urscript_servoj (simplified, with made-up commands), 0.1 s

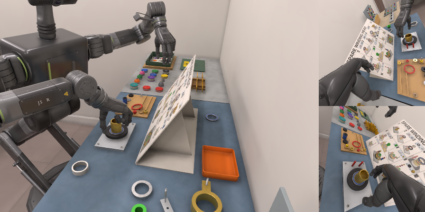R joints 103 48 -90 120 92 -55 4, 420 -66 77, 0 0 -100, 35 94 0, 67, tips 15 5 125, 24 87 125, 6 88 125, -10 40 66, -22 39 59. L joints 105 80 -60 119 104 -84 8, 400 305 222, 0 0 -100, -82 57 0, 63, tips 15 -7 124, 24 -85 125, 6 -86 125, -10 -40 66, -22 -39 60. Torso joints 190. Base. Camera 857 -558 533, -41 77 -50, 87 49 3
right: servoj([1.8059, 0.8386, -1.5646, 2.1025, 1.6139, -0.9546, 0.0647])
right: rq_move(76)
right: set_thumb([0.015, 0.005, 0.125])
right: set_index([0.024, 0.087, 0.125])
right: set_middle([0.006, 0.088, 0.125])
right: set_ring([-0.010, 0.040, 0.066])
right: set_little([-0.022, 0.039, 0.059])
left: servoj([1.8289, 1.4006, -1.0476, 2.0792, 1.8215, -1.4600, 0.1482])
left: rq_move(87)
left: set_thumb([0.015, -0.007, 0.124])
left: set_index([0.024, -0.085, 0.125])
left: set_middle([0.006, -0.086, 0.125])
left: set_ring([-0.010, -0.040, 0.066])
left: set_little([-0.022, -0.039, 0.060])
set_torso([0.190])
set_base([0.000, 0.000, 0.0000])

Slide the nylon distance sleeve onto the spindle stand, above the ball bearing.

right: servoj([1.8247, 0.9725, -1.5619, 2.0995, 1.7163, -0.9777, -0.0814])
right: rq_move(88)
right: set_thumb([0.015, 0.008, 0.125])
right: set_index([0.024, 0.085, 0.125])
right: set_middle([0.006, 0.086, 0.125])
right: set_little([-0.021, 0.039, 0.059])
left: servoj([1.8289, 1.4012, -1.0474, 2.0809, 1.8216, -1.4600, 0.1490])
left: rq_move(86)
left: set_index([0.024, -0.086, 0.125])
left: set_little([-0.021, -0.039, 0.060])
set_base([0.000, 0.000, -0.0001])
